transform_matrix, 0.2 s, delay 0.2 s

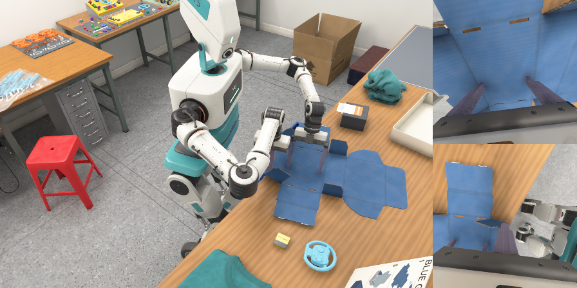R 327 -99 93, -1 0 -100, -100 1 1, 0. L 454 19 18, 0 -38 -92, 100 0 0, 119. Base. Camera 517 -1008 1058, -31 67 -67, 93 37 -6
right matrix: -0.008 -1.000 -0.009 0.327 -1.000 0.008 -0.003 -0.099 0.003 0.009 -1.000 0.093; gripper: 0.000
left matrix: -0.003 1.000 0.003 0.454 0.924 0.004 -0.384 0.019 -0.384 0.001 -0.924 0.018; gripper: 0.119
base: 0.000 0.000 0.000

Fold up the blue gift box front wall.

right matrix: -0.010 -1.000 0.003 0.374 -1.000 0.010 -0.001 -0.095 0.001 -0.003 -1.000 0.098
left matrix: 0.004 1.000 -0.001 0.452 0.926 -0.004 -0.378 0.020 -0.378 0.001 -0.926 0.010; gripper: 0.120
